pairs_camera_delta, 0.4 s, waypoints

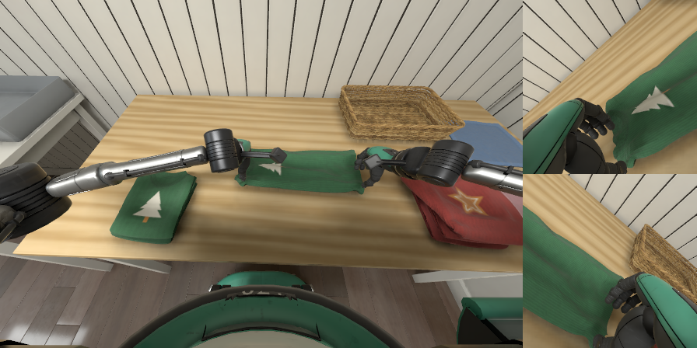R 299 3 517, 0 56 83, 5 -83 56, 47, tips 15 16 124, 21 78 125, 4 78 125, -13 78 122, -28 80 110. L -50 -16 523, -1 56 83, -5 83 -56, 47, tips 15 -16 125, 21 -77 125, 4 -78 126, -13 -78 121, -27 -80 109. Base. Head 0 49. Camera 499, 0 -57 -82

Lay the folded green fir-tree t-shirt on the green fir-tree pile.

R: position x=+19 y=-29 z=-25 rotation rx=+1.9 ry=-3.3 rz=-4.9 grip=+7 thumb thumb_x=+0 thumb_y=-4 thumb_z=+0 index index_x=+0 index_y=+4 index_z=+0 middle middle_x=+0 middle_y=+4 middle_z=+0 ring ring_x=+0 ring_y=+4 ring_z=+0 little little_x=+0 little_y=+4 little_z=+0 | L: position x=-22 y=-18 z=-30 rotation rx=+1.9 ry=-2.0 rz=-3.0 grip=+7 thumb thumb_x=+0 thumb_y=+4 thumb_z=+0 index index_x=+0 index_y=-3 index_z=+0 middle middle_x=+0 middle_y=-4 middle_z=+0 ring ring_x=+0 ring_y=-4 ring_z=+0 little little_x=+0 little_y=-4 little_z=+0 | base forward=+0 left=+0 turn_left=+0.0 | head pan=+0.0 tilt=-0.1
